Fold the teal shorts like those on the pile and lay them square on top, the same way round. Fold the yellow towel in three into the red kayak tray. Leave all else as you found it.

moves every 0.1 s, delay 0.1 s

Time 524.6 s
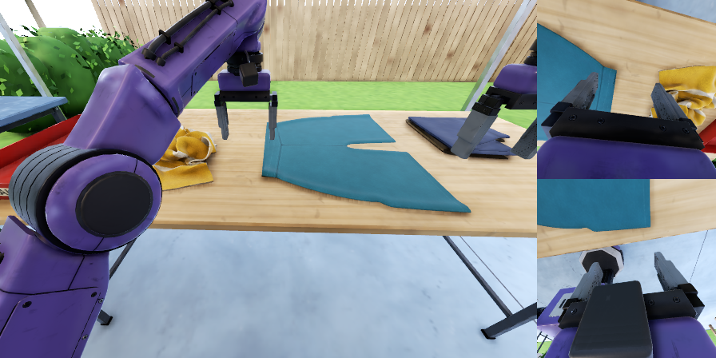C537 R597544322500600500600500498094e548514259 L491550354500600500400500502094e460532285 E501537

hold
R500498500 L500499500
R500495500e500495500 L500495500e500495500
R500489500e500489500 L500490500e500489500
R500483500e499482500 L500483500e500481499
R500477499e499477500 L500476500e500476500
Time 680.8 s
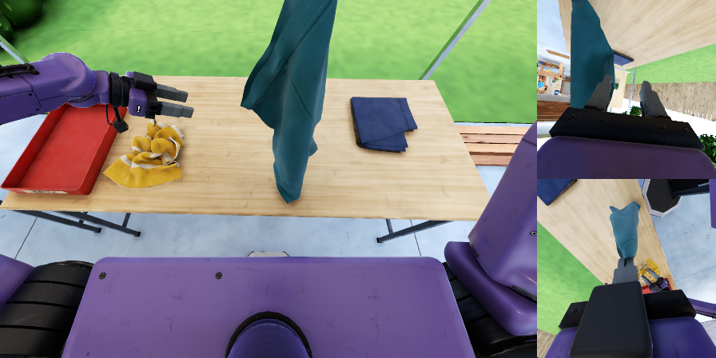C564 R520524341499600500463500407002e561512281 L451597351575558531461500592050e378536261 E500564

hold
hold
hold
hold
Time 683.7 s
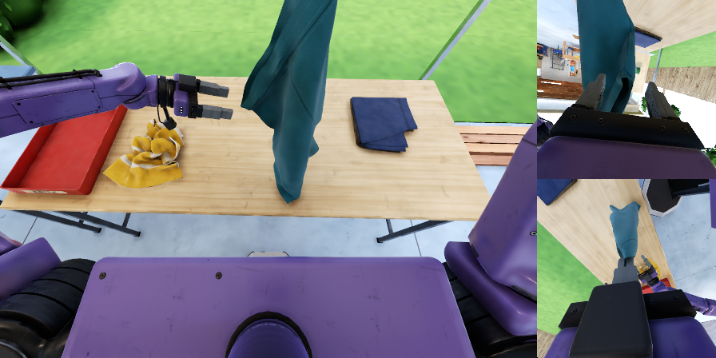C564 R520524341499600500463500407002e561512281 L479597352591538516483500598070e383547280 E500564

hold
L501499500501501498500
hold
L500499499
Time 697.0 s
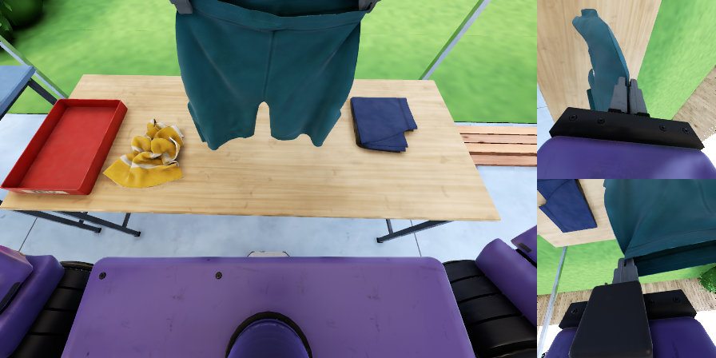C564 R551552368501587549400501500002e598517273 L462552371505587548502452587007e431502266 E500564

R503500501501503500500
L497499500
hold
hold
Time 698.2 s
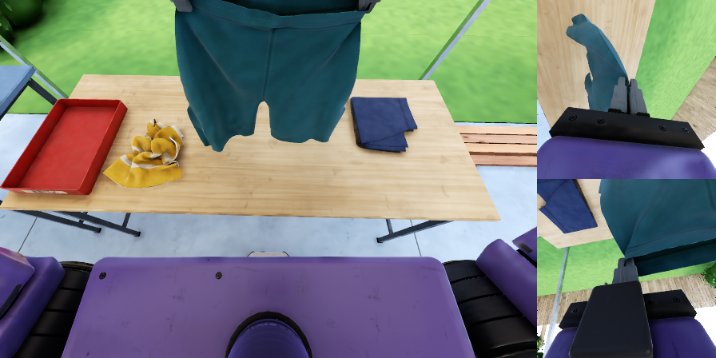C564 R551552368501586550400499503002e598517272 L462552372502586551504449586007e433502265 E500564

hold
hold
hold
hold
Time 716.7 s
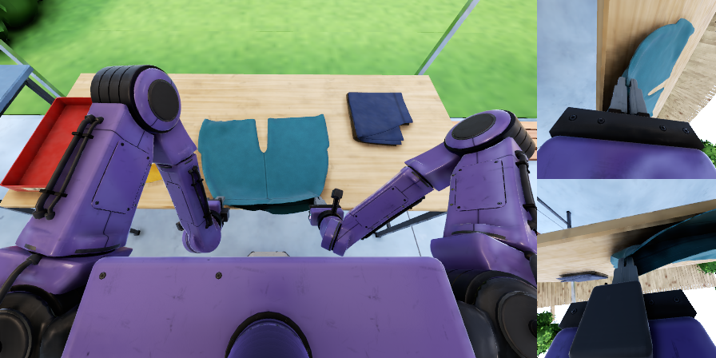C564 R546669309501571571400500501002e599573300 L460669310501571570501430571007e454555309 E500564

hold
R500501498502500500500 L500501499501500500500
R500503497503500500500 L500504499503500500500
R500508494504500500500 L500508498504500500500e508519501
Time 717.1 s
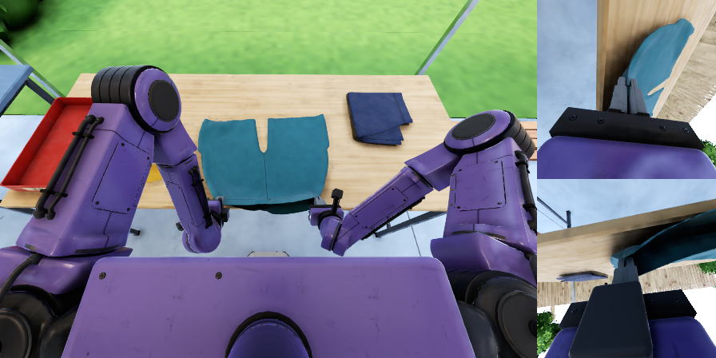C564 R546669309501570572400500501002e599573300 L460669311501571571501429571007e454555309 E500564

R501511491504501500500 L499512497505500500500e506524503
R501514488504501500500 L499515495505500500500e499530504
R501515487504501500500 L499517494504500500500e495531504
R500516487504500500500e491525500 L498517494504500500500e494532503
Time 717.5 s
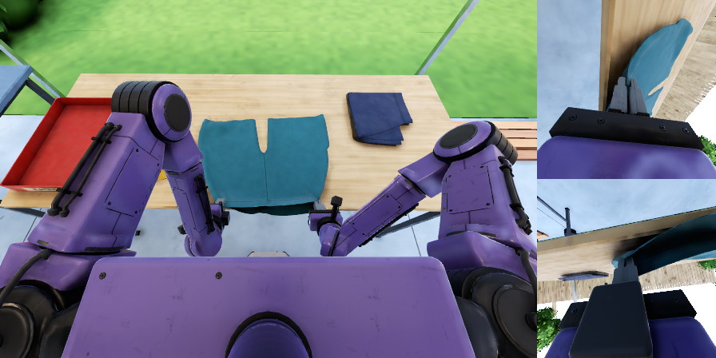C564 R546672306502567574400500502002e598579300 L460673310501567574501426567007e456561310 E500564

R501515487505500500500e486521503 L498516494504500500500e496531503
R501512489505500500500e484517504 L499513495505500500500e498528501
R501509492504500500510e486514503 L499509496505500499500e499521499
R501506494503500500505e489508503 L499506497e499516500
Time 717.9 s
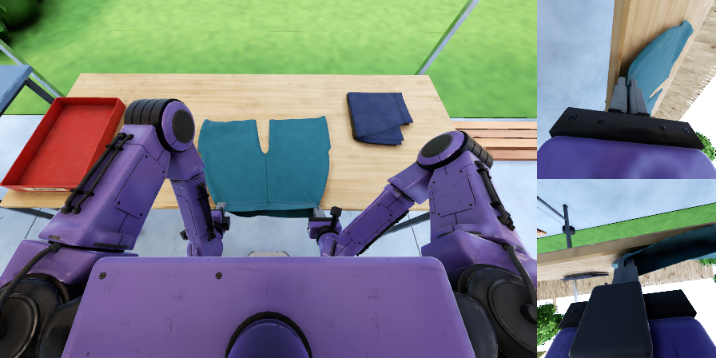C564 R546677303502563578400500502008e595587300 L459678308501563577501423563007e454571310 E500564

Re490503504
hold
R500500500500500500505 L499500500500500500506
Re495497503 L499500500
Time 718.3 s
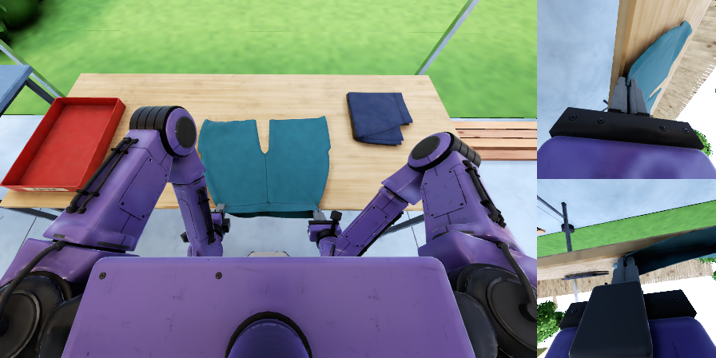C564 R546678302501561579400500502004e591589301 L459679307502562579501421562007e454575310 E500564

hold
R501500499e493498503
hold
hold
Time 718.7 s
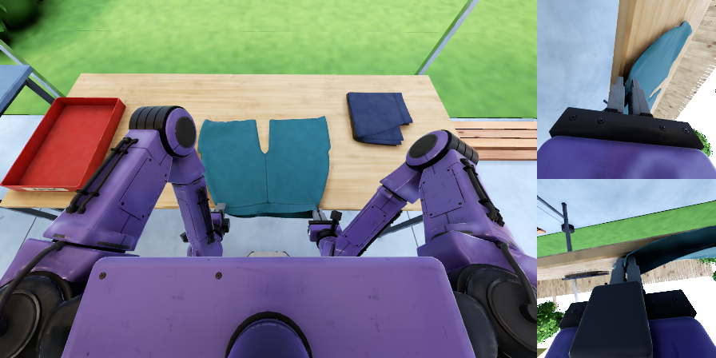C564 R546678301502562579400500502009e590588302 L459679308502562579501421562013e454575310 E500564

hold
hold
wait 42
R500500500500500500504 L500500499500500500506
hold
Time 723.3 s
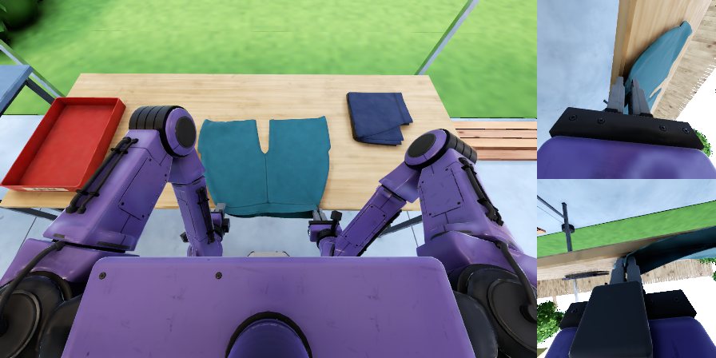C564 R546678301502562579400500502010e589588302 L459679307502562579501421562013e454575310 E500564

R501500500
hold
hold
hold
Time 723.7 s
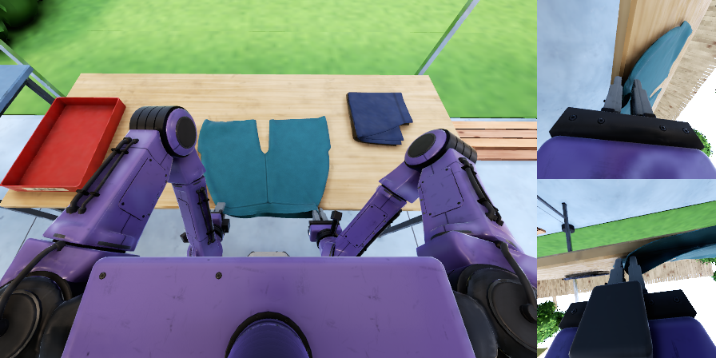C564 R547678301502562579400500502013e589588302 L459679307502562579501421562019e454575310 E500564

hold
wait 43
R500500500500500500504 L499500500500500500507
hold
R500500499 L499500499
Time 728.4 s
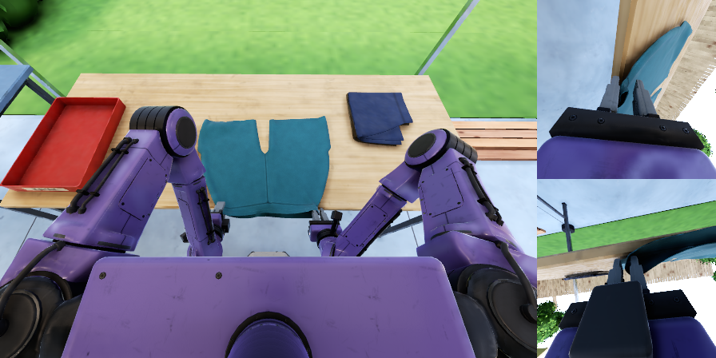C564 R547678301502562579400500502017e589588302 L459679307502562579501421562026e454575310 E500564

hold
R500499499499500500500 L500500499499500501503
R501500496496500500500 L499500496496500501500
R501500492492500500503 L498500491493500500504
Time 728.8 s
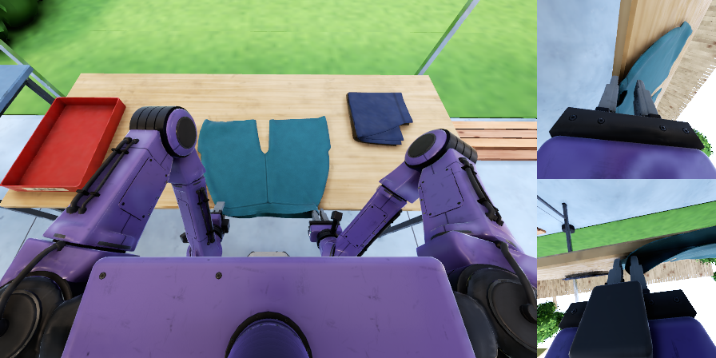C564 R547678301502562579400500502017e589588302 L459679307502562578501422562029e454575310 E500564

R501499487489500500500 L497499485490500500500
R500498482488500500504 L496498479488500500503
R501496479487501500500 L496496476487500500500
R501496478487501500500 L496495475487500500504
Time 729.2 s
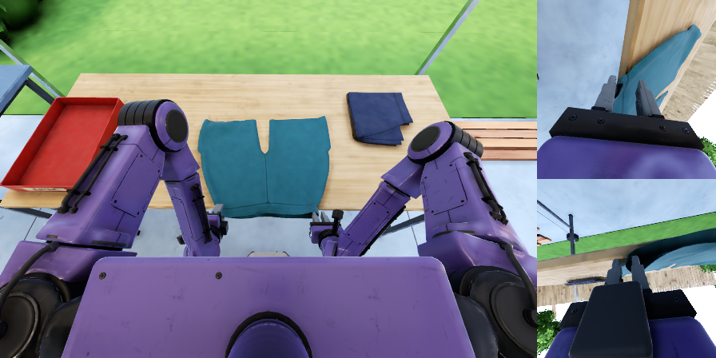C564 R547678297501570571400500502021e589583303 L458679302501570572501428570036e451572311 E500564

R501495481487500500500 L497494479487500500500
R501494485487500500506 L497494483487500500500
R501494490484500500500 L498494489484500500500e468473499
R501493494481500500505 L499493492482500500505e460467497
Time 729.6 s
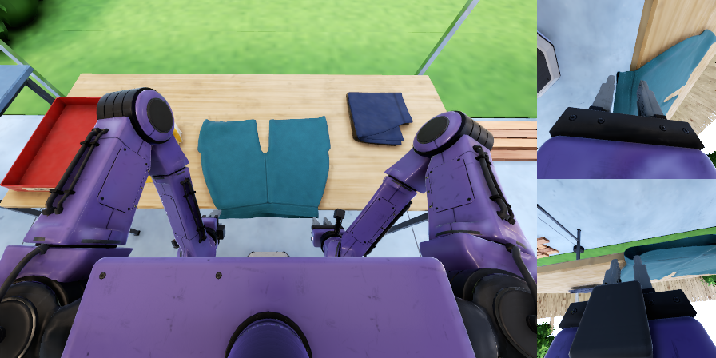C564 R547676291501579561400500502027e588578305 L456677296501579561502439579040e445567312 E500564

R502491497479500500500e502446499 L500491495480500500500e457459494
R502489499478500500504e503442495 L500490497479500500500
R502487501477500500500e502442490 L500488497479500499500
R503486502477500500505e499440488 L501487498479500499505
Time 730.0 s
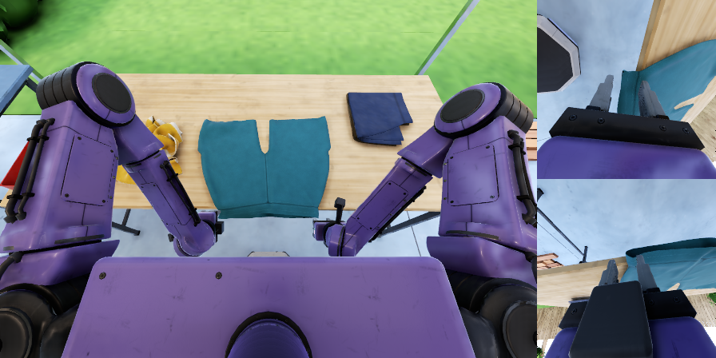C564 R548673290501591542400500502036e589563305 L456674294500590543502457590045e434556310 E500564

R503485503477500500500 L501486498479500499500
R503484504478500500500 L501485499479500500500
R504482509482500501500 L501483504482500500500
R506481516486501501500 L502481511486500500500
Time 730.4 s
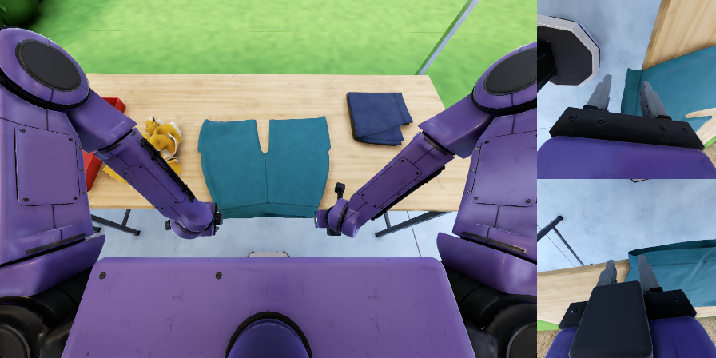C564 R549669291501598519400501502041e587545301 L456670294500598522502478598050e427543306 E500564

R509480523490501501500 L502479520490500500500
R511480528492500500503 L503479526491500500500
R511482528494500500500 L502480528492500500500
R510484526495500500500 L503482527493500499500
